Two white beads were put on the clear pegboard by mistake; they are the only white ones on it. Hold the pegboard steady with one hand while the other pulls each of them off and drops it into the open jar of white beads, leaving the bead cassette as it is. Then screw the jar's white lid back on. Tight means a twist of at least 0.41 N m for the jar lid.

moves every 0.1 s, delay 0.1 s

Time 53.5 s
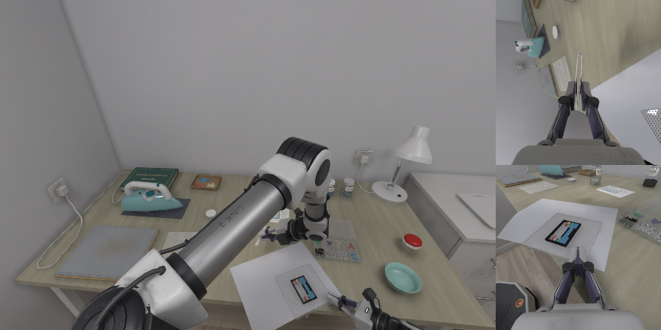C533 R568692349433534566570500571000e581620260 L513666395430558542551581472009e526561348

L469499564521517524500
L470501563521518524500
L470502564520518524500
L471504562520518523500
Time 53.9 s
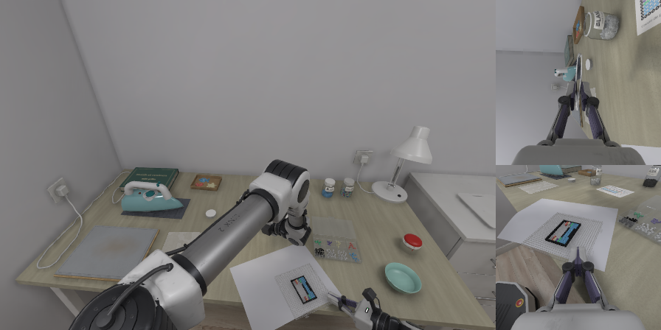C533 R568692349433534566570500571000e581620260 L502666419430523567520597488010e520579355

L472504559519516521500
L476506545514512516500
L482507531508508510500
L486509520
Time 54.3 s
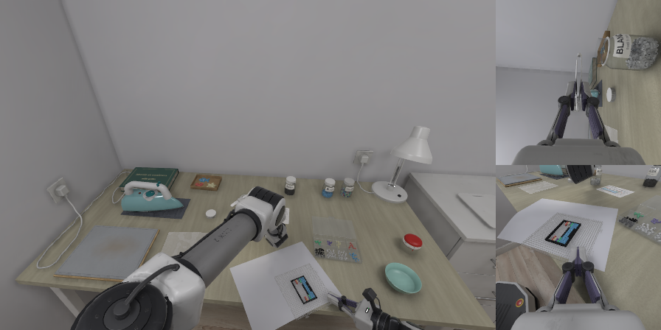C533 R569692349433534566570500571000e581620259 L493668439440493579496600507010e510602359

L489509514
L492506508
hold
hold
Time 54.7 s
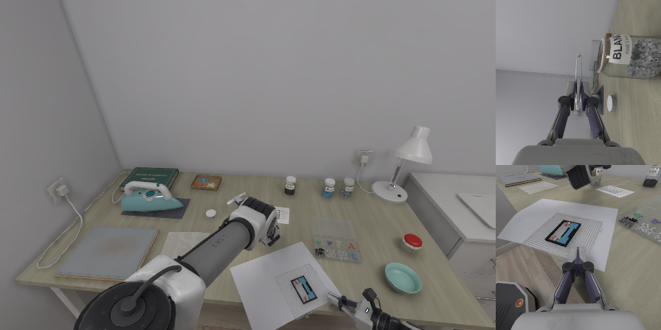C533 R569692349433534566570500571000e581620259 L489671444442490581494599508010e505611359

hold
hold
hold
hold
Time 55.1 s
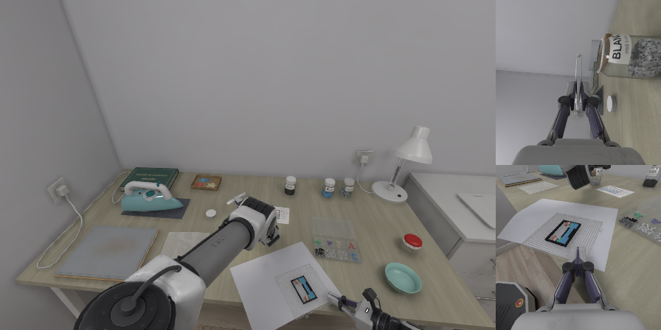C533 R569692349433534566570500571000e581620259 L489671444442490581494599508010e504611359

L500499499
hold
hold
hold
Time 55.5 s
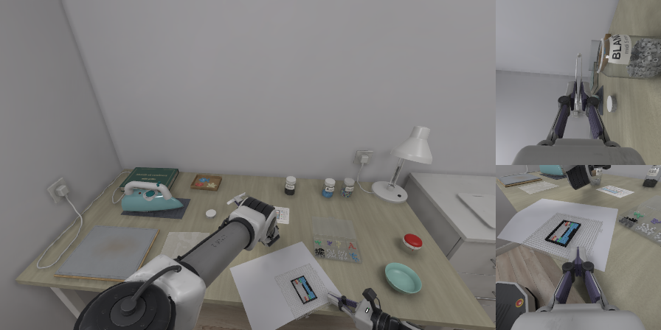C533 R569692349433534566570500571000e581620259 L489671444442490581494599508010e504611359

hold
hold
L500500499
L500502499
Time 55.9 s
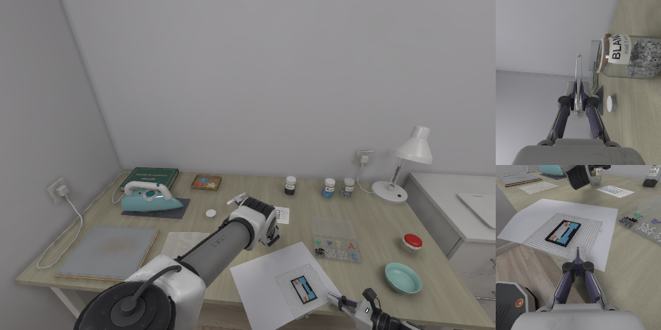C533 R569692349433534566570500571000e581620259 L489671444442490581494599508010e504611359

L500503499
L500503499500500500504
L500501499
hold
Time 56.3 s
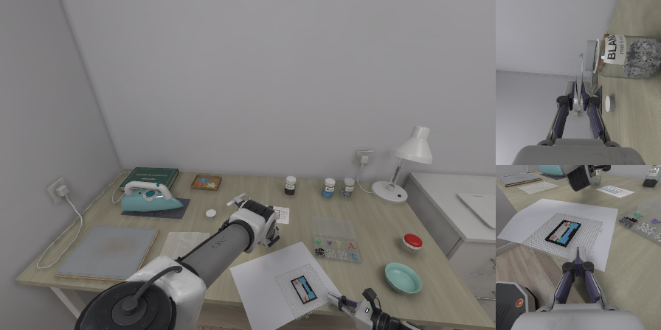C533 R569692349433534566570500571000e581620259 L489673444442490581494599508014e504613358

hold
hold
L500499498500500500497
hold
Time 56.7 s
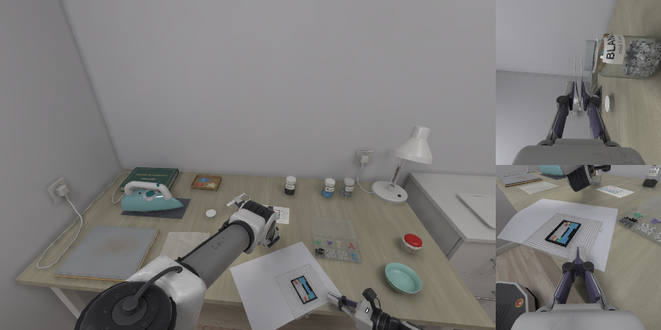C533 R569692349433534566570500571000e581620259 L489673444442490581494599508014e504614358

hold
L499498499
hold
hold
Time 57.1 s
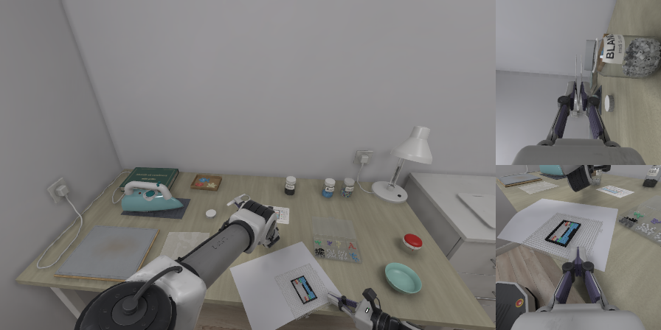C533 R569692349433534566570500571000e581620259 L489673444442490581494600508011e504613358

hold
hold
hold
hold
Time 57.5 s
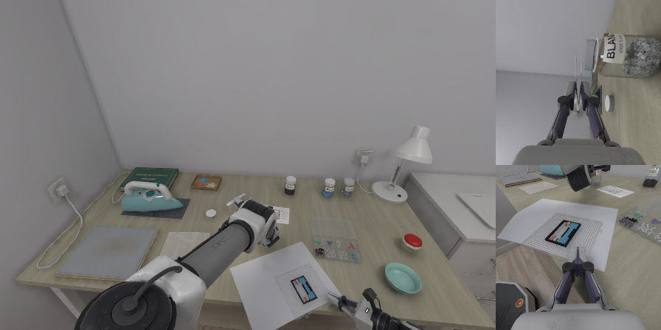C533 R569692349433534566570500571000e581620259 L489673444442490581494600508011e504613358

hold
hold
hold
hold
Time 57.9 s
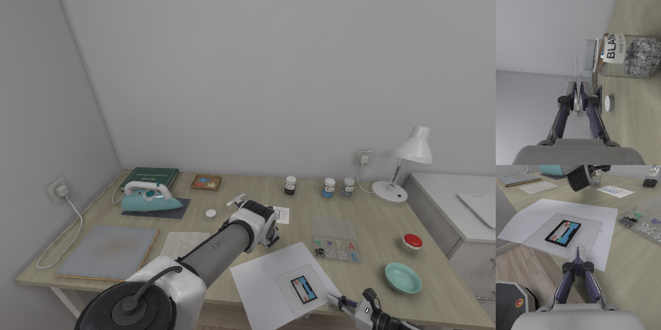C533 R569692349433534566570500571000e581620259 L489673444442490581494600508011e504613358

hold
hold
hold
hold
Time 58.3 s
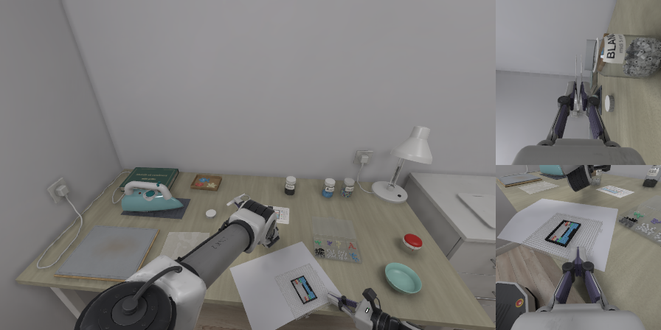C533 R569692349433534566570500571000e581620259 L489673444442490581494600508011e504613358

hold
hold
hold
hold
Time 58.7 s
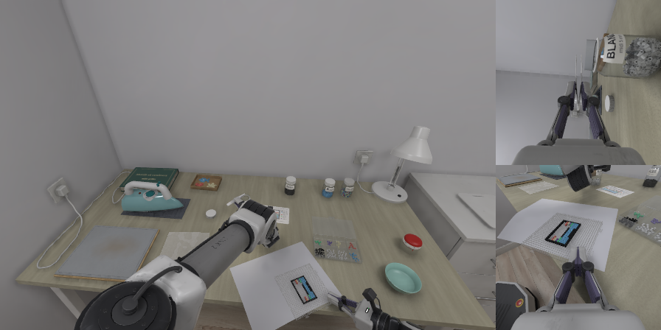C533 R569692349433534566570500571000e581620259 L489673444442490581494600508011e504613358

hold
R500498497 L500499499501500500495
R500494497
R503489494
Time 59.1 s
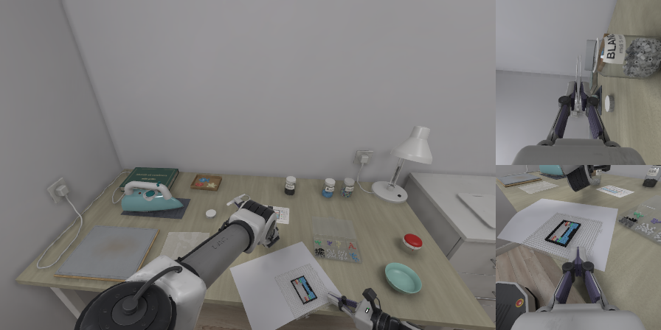C533 R569692349434534566571500571000e581620259 L489673444442490581494599509007e504613358

R507485491 L501497496
R514480486 L507491487499500499500
R520477484500500500540 L515487476498499497500
R524473485501501501540 L518489466495495490500
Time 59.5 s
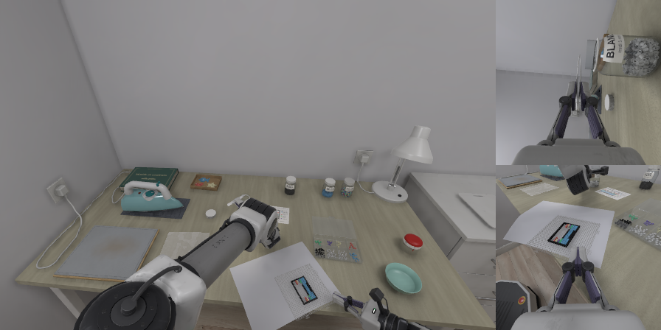C533 R572687345434535567571500571000e585610261 L490672442442491581495600508007e505612357

R526470488501501501540 L515495459491491484500
R526467493502502502540 L512501455487488477500
R526465496502503502540 L510504454486487475500
R526464498503504502500 L510506453485486473500
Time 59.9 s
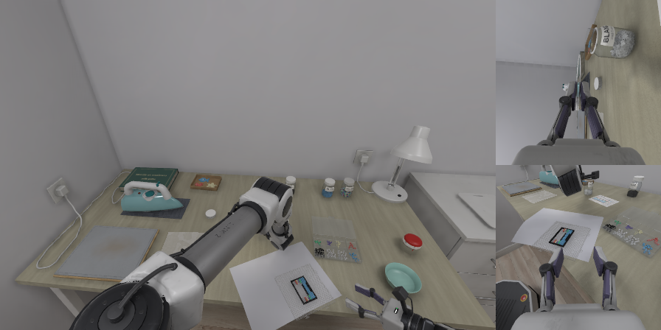C533 R582676342435532569573500569064e591598262 L496671427435513575516599496007e513594358

R527462499503505502500 L511507451485485473500
R527463498503505503500 L512509449485485472500
R526463498503505503500 L514512447485486473500
R526463498503504503500 L516515445485486473500
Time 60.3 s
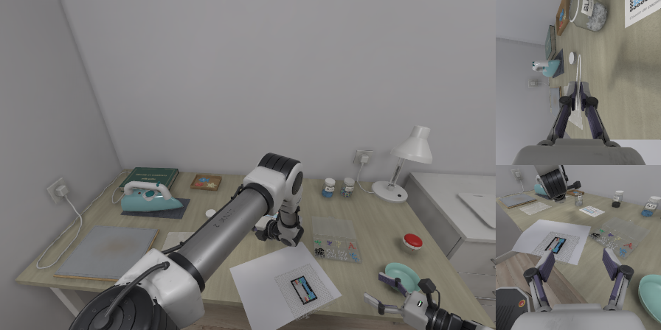C533 R592662342439528574577500564082e595587260 L500674409434549558550585484007e516576357

R525465499502504502500 L517518443485486474500
R517476499 L518522441485486474500
L519524441485487475500
L518524446487489478500
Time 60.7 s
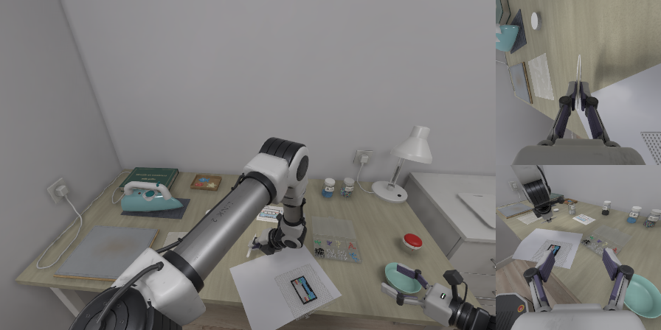C533 R600651342441525577579500561082e598579259 L506682389447577536577561481007e517565355

L515522457489491482500
L509520473493494489500
L504517487
L500513496499499498500
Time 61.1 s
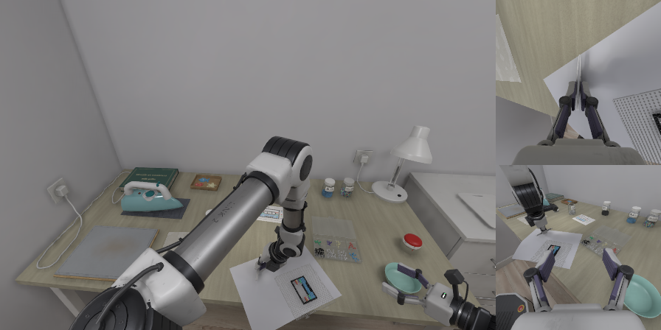C533 R600651342441525577579500561082e598579258 L511690375460589522588543483007e519563353

L499508498
R500499498501500500500 L500503499
hold
hold
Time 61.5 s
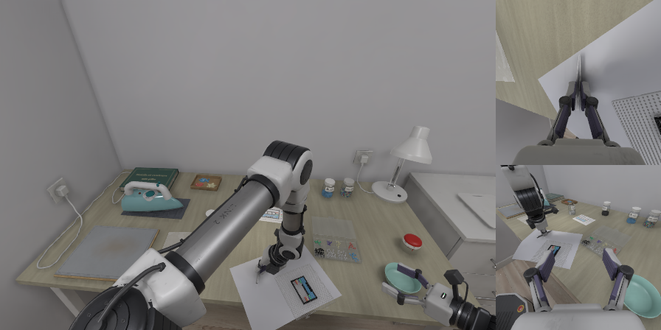C533 R600651342441525577579500561082e599579259 L511692375461590521589542483007e520566354

L499503499
hold
R499499499
hold
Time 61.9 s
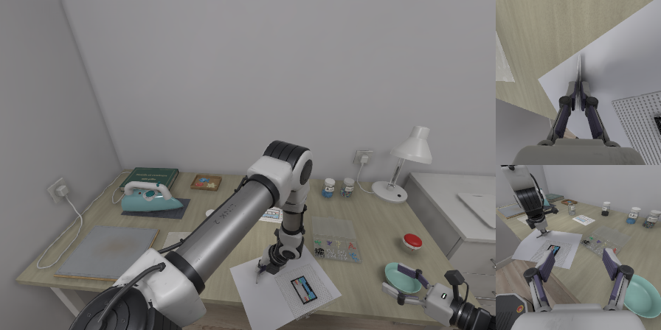C533 R600652342441525577579500561082e599580259 L511692375461590521589542483007e520566354

hold
hold
hold
hold
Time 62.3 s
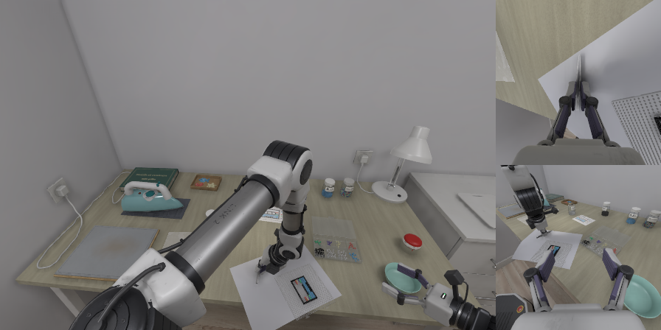C533 R600652342441525577579500561082e599580259 L511692375461590521589542483007e520566354

hold
L498502502
L496502506
L493502512500502500500
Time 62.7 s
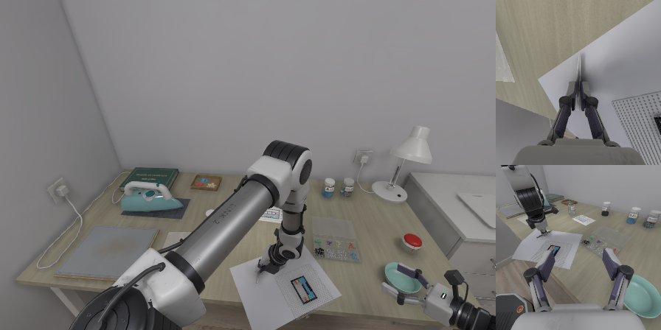C533 R600651342441525577579500561082e599580259 L511692376461590521589542483007e519566354

L490502517500505500500
L488502520500507500500
R499499499 L488502521501507500500
L488502521501507500500
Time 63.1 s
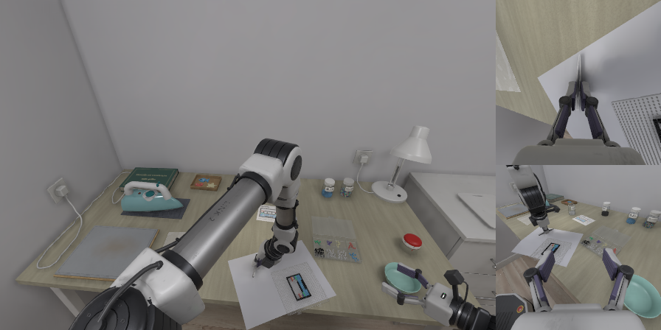C533 R600651342441525577579500561082e598579259 L508692382463590523588542478007e515566357

L488502522501507500500
L488502522501507500500
L488502522501507500500
L488502521501507500500
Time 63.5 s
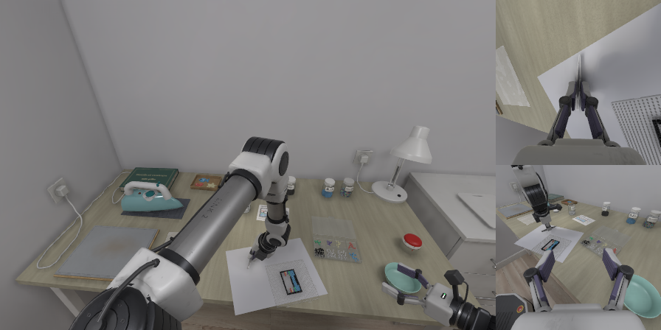C533 R600651342441525577579500561082e599579259 L504692390465590526586542470007e508567361

L488502522501508500500
L488502521501508500500
L488502522501507500500
L488502522500507500500
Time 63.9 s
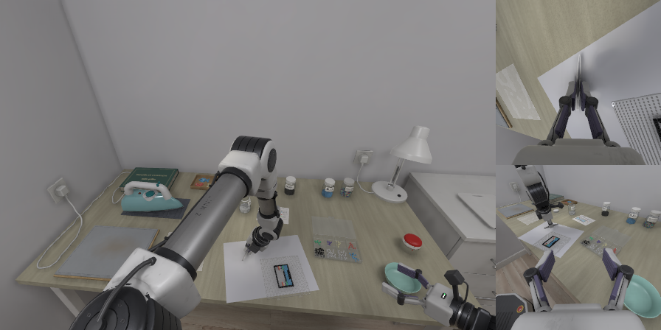C533 R600651342441525577579500561082e599579259 L501692397468590529583542462007e502568365

L488502522500507500500
L488502522501508500500
L488502521501507501500
L488502521501507501500
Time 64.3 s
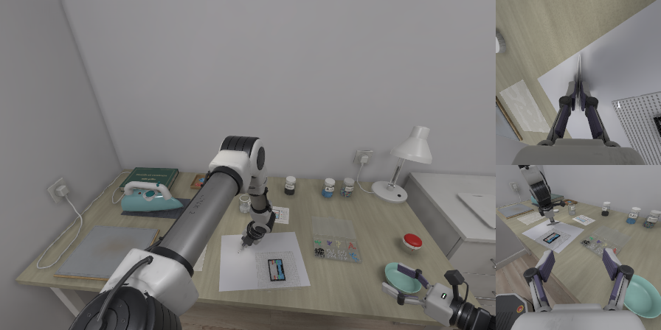C533 R600651342441525577579500561082e599579259 L497692405471590532579541455007e496569368

L488502521501507500500
L488502521501507500500
L488502520501507500500
L489502518501505500500
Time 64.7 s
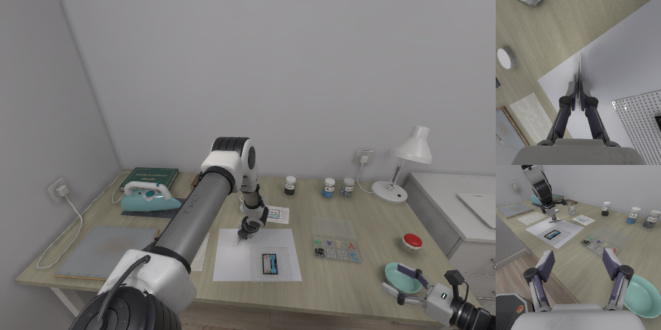C533 R600651342441525577579500561082e599579259 L493692413473590534575542448007e490570370

L491502513
L494502508
hold
hold
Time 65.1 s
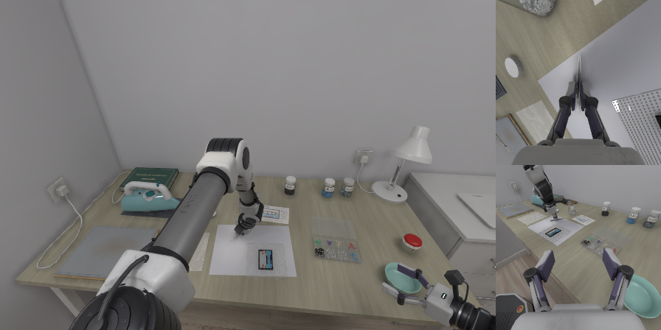C533 R600651342441525577579500561082e599579259 L491692418475590535573542446007e487571371

hold
hold
hold
hold
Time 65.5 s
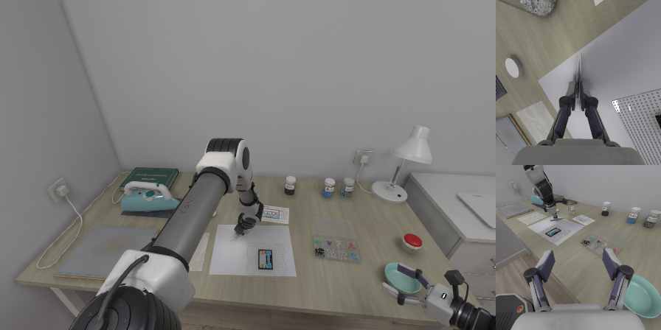C533 R600651342441525577579500561082e599580259 L491692418475590535573542446007e487571371

hold
hold
hold
hold
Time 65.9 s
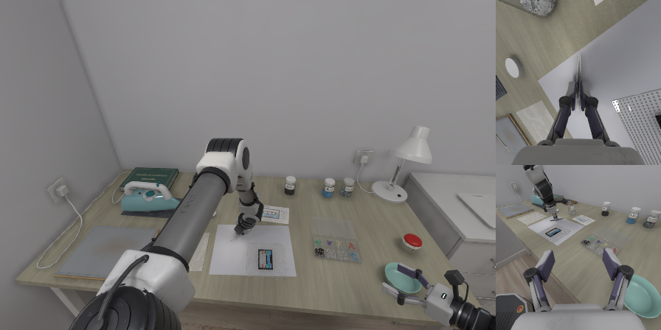C533 R600651342441525577579500561082e599580259 L491692418475590535573542446007e487571371

hold
hold
hold
hold
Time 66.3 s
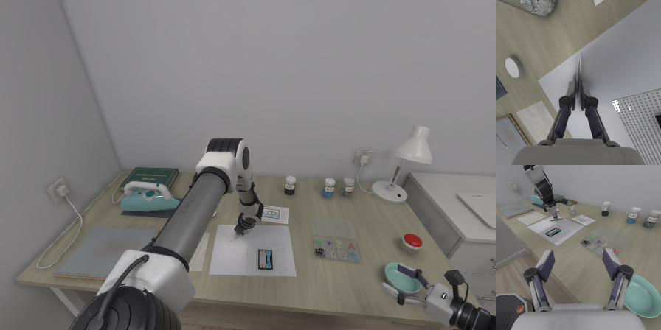C533 R600651342441525577579500561082e599580259 L491692418475590535573542446007e487571371

hold
hold
hold
hold
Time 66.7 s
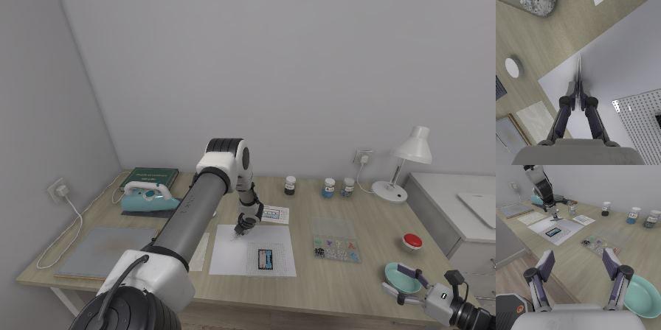C533 R600651342441525577579500561082e599580259 L491692418475590535573542446007e487571371

hold
hold
hold
hold
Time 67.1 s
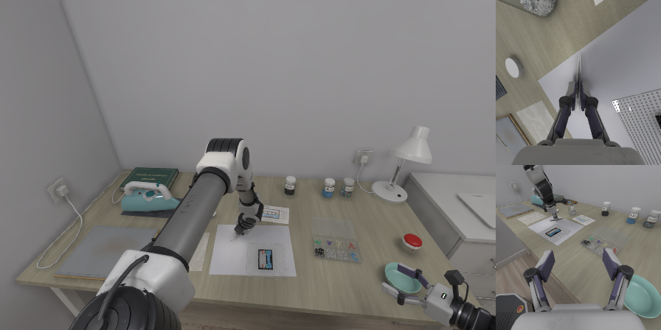C533 R600651342441525577579500561082e599580259 L491692418475590535573542446007e487571371

hold
hold
hold
hold
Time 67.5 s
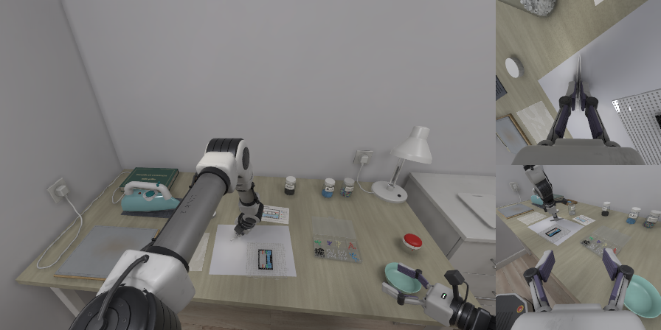C533 R600651342441525577579500561082e599580259 L491692418475590535573542446007e487571371

hold
hold
hold
hold
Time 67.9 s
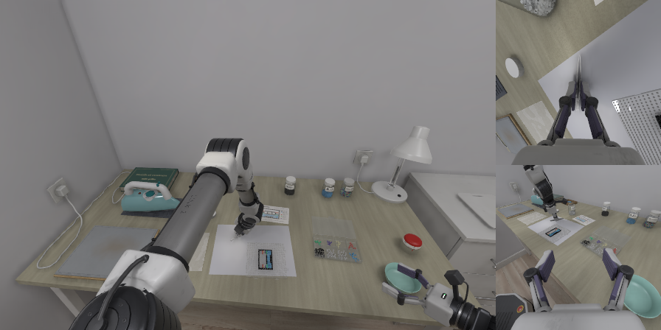C533 R600651342441525577579500561082e599580259 L491692418475590535573542446007e487571371

hold
hold
hold
hold
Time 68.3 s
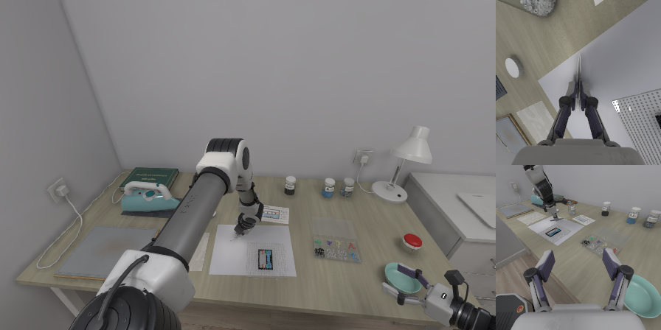C533 R600651342441525577579500561082e599580259 L491692418475590535573542446007e487571371

hold
hold
hold
hold
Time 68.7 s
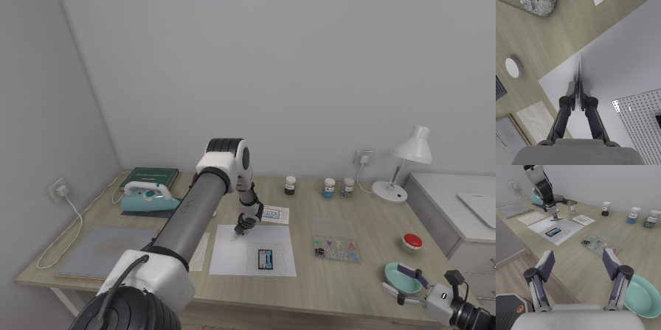C533 R600651342441525577579500561082e599580259 L491692418475590535573542446007e487571371

hold
hold
hold
hold
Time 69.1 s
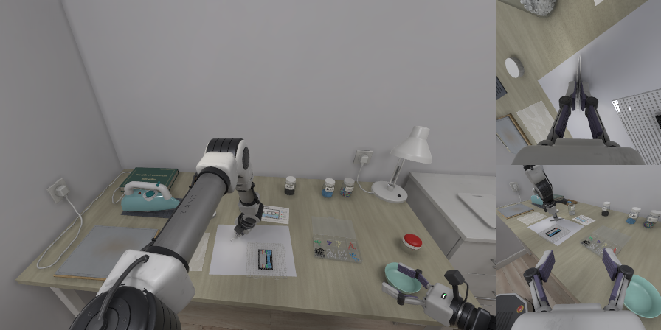C533 R600651342441525577579500561082e599580259 L491692418475590535573542446007e487571371

hold
L499493499
L501485498
L508483491500499500500
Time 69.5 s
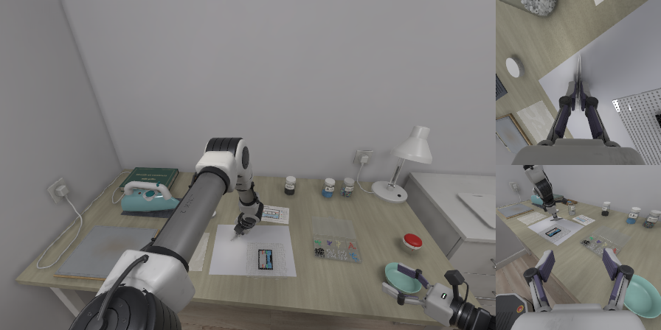C533 R600652342441525577579500561082e599579258 L491691418475590536573542446007e486571370

L516488482500497500500
L523494474500494501500
L526497472501493500500
L524500474500494500500
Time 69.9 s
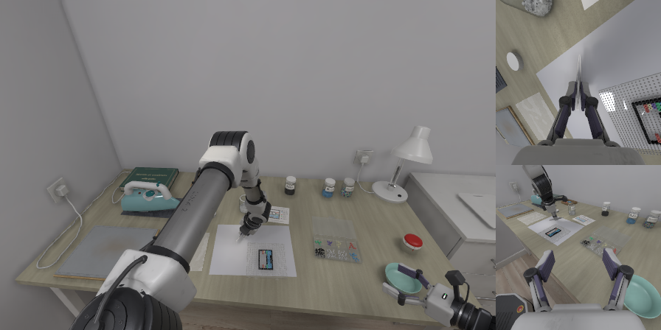C533 R601651342441525577579500561082e599579258 L497687411473590534575542450007e490566369

L518503479500496500500
L510506487
L504508493500499500500
L500508497
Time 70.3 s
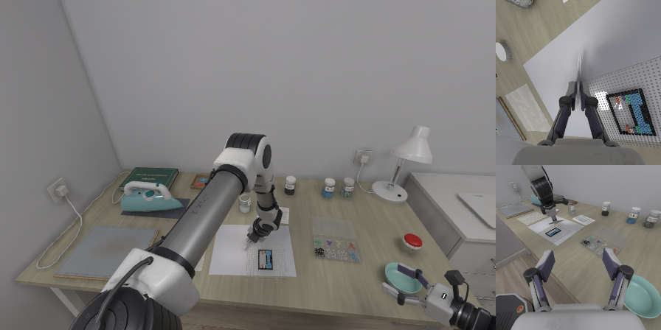C533 R600651342441525577579500561082e599579258 L503689405471590533578542453007e499566365

L499506498
hold
hold
hold
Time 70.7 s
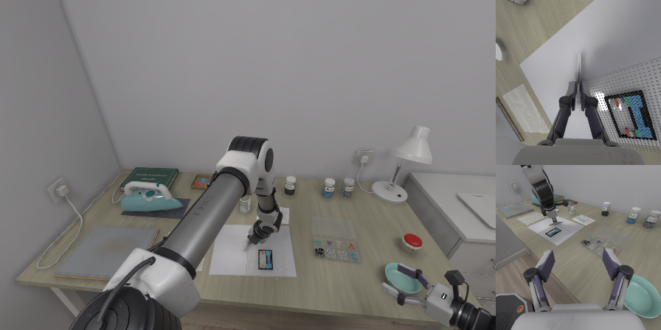C533 R600651342441525577579500561082e599579259 L503691405471590533578543454007e500568365

hold
hold
L498502501
L496502503
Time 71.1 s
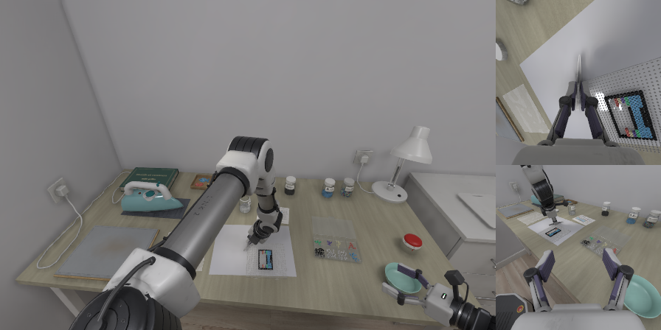C533 R600652342441525577579500561082e599579259 L503691405471590533578543454007e501568365

L494501505
L491501507
L490501508
L489501509
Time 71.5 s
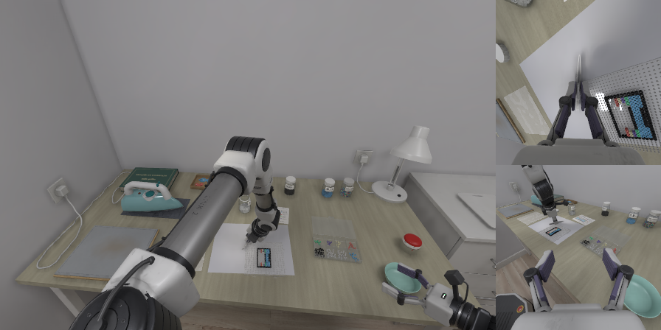C533 R600652342441525577579500561082e599579259 L501691407471590533578542453007e499568366

L489501509
L490501508
L493501506
hold
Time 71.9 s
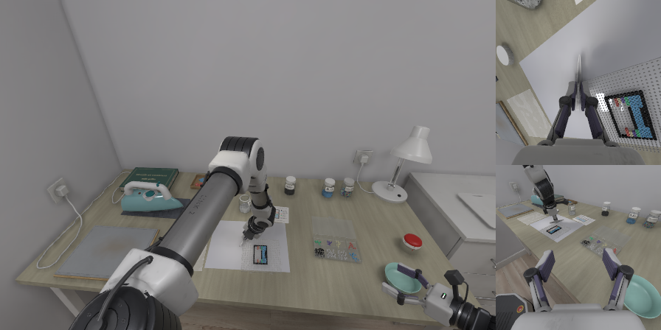C533 R600651342441525577579500561082e599579259 L498691411471590533578542454007e495569368

hold
L498501499
hold
hold
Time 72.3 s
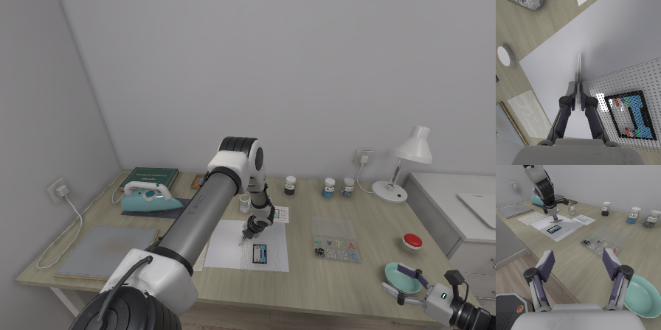C533 R600651342441525577579500561082e599579259 L498691411471590533578542454007e495569368

hold
hold
hold
hold
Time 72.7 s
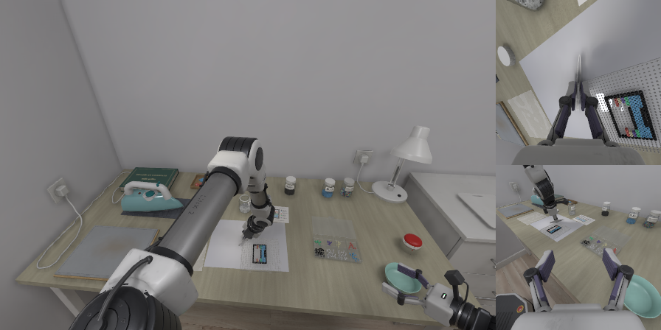C533 R600651342441525577579500561082e599579258 L498691411471590533578542454007e495569368

hold
hold
hold
hold
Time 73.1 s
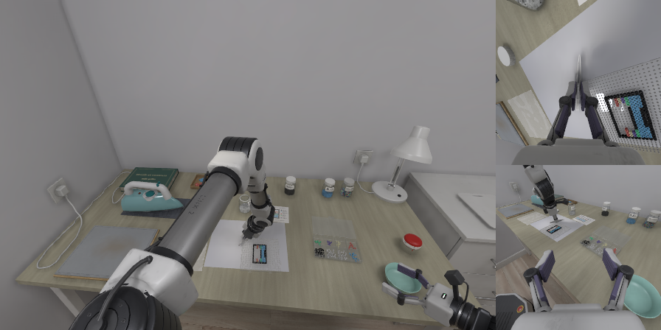C533 R600651342441525577579500561082e599579258 L498691411471590533578542454007e495569368

hold
hold
hold
L500497498
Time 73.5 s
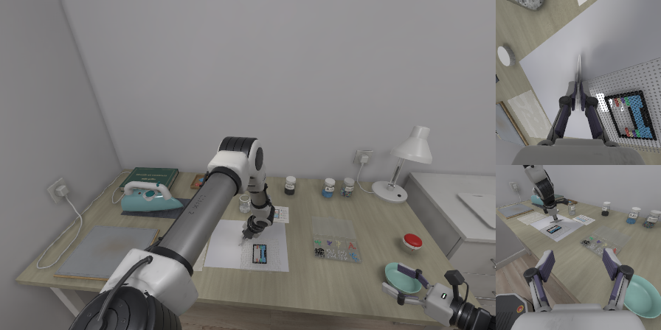C533 R600651342441525577579500561082e599579258 L498691411471590533578542454007e495569368

L502491496
L509484491500499500500
L517479485500497499500
L529482476499492496500
